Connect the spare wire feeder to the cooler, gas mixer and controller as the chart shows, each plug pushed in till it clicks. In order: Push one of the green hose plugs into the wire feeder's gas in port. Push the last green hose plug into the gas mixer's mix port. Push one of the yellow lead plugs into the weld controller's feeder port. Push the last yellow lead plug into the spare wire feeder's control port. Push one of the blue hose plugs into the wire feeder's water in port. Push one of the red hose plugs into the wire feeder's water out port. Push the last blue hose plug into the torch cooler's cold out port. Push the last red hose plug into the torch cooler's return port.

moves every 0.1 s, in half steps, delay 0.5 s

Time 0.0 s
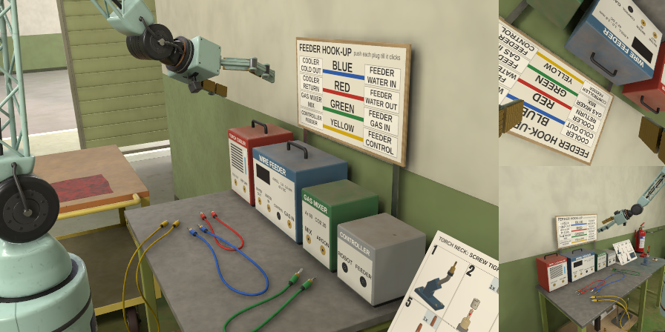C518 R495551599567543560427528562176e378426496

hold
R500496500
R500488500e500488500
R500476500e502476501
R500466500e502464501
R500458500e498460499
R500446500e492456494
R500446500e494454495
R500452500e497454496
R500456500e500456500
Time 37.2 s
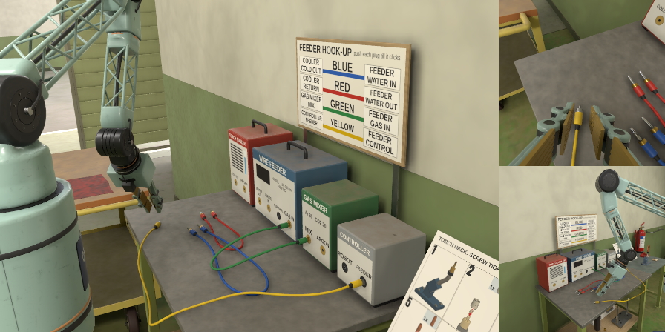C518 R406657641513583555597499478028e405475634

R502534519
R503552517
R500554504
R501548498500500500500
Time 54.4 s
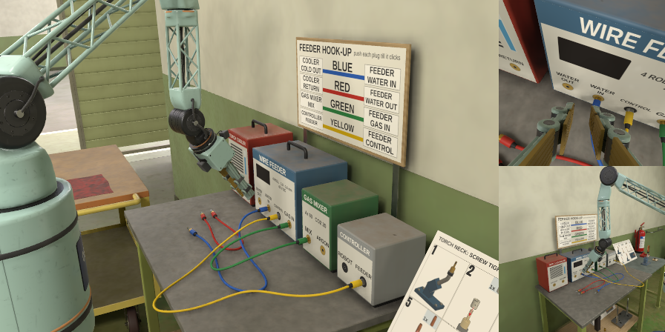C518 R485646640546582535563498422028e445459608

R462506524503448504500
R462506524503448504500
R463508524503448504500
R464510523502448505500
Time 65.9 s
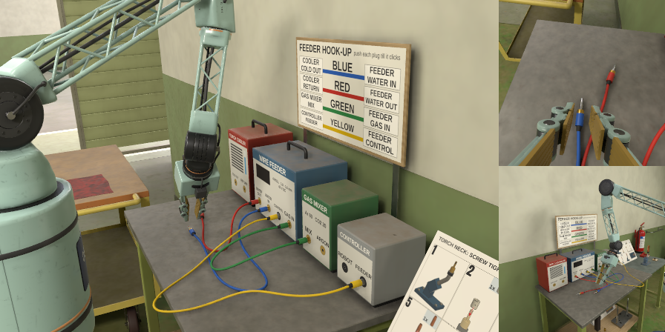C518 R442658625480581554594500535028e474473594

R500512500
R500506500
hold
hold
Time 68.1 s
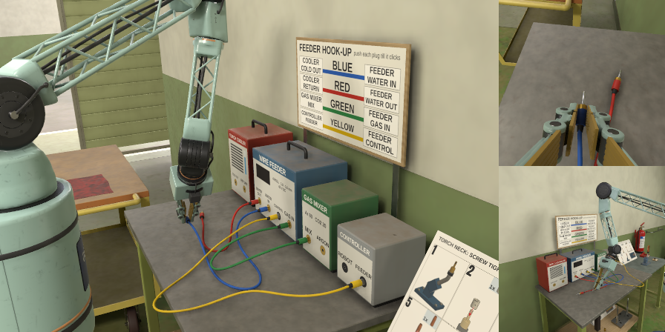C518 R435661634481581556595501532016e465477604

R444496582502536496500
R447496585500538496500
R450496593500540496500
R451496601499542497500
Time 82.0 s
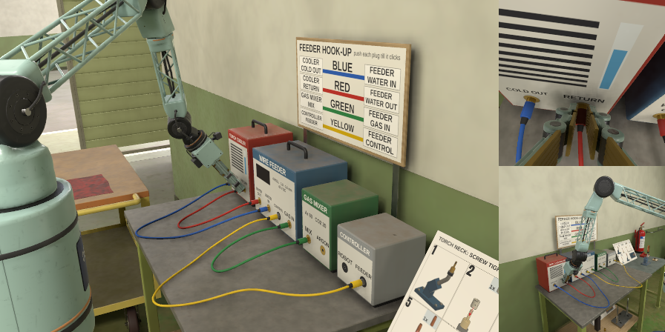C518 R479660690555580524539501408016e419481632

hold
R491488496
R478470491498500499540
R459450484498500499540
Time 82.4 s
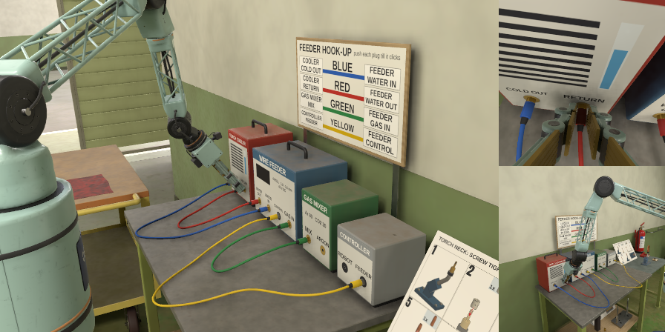C518 R479660690555580523539500408019e419481632

R446440478500500500540
R437434474500502500532
R431432468
R432440471
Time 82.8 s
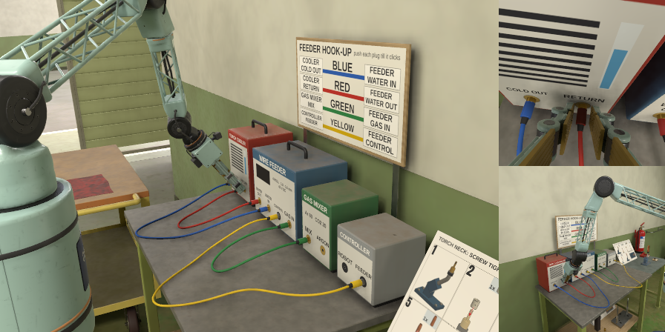C518 R478659689555580523539501408028e419480632

R442450474
R454464480
R468476484
R484488492
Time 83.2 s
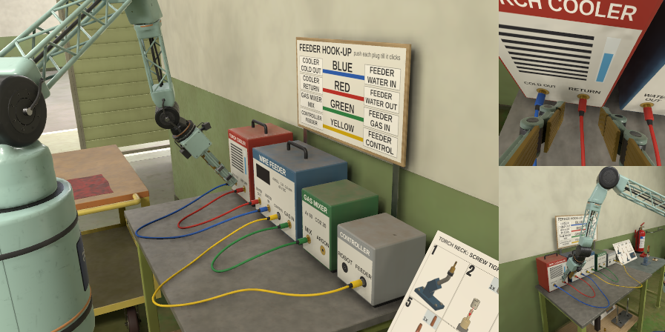C518 R468647685555580524539501408067e411467629

R495498497
R500502500
hold
hold
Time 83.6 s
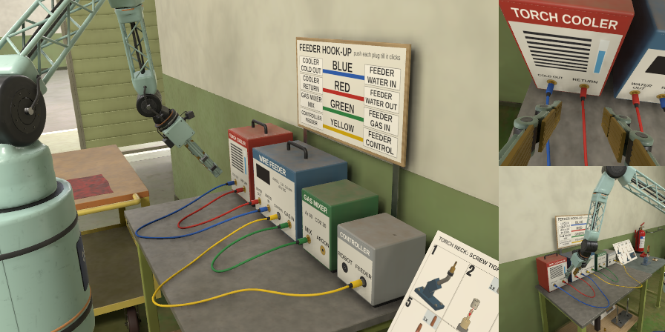C518 R455636680555580524539501408070e401456625

hold
hold
hold
hold
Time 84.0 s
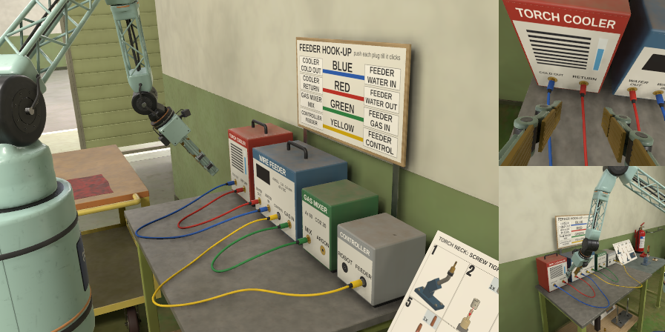C518 R453635679555580523538501408070e399455624

hold
hold
hold
hold
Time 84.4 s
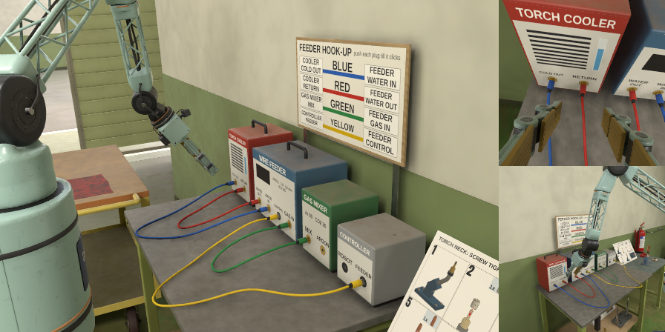C518 R453635679555580523538500408070e399454624

hold
hold
hold
hold
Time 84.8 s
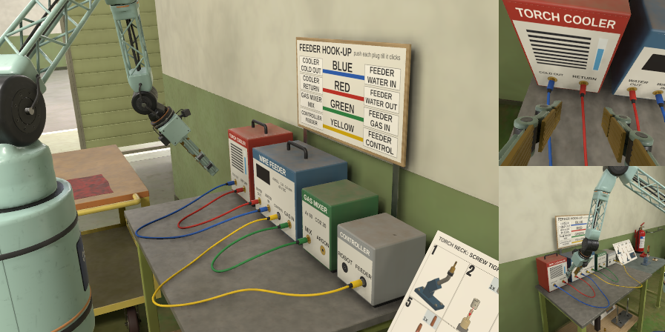C518 R453635679555580523538500408070e399454624

done
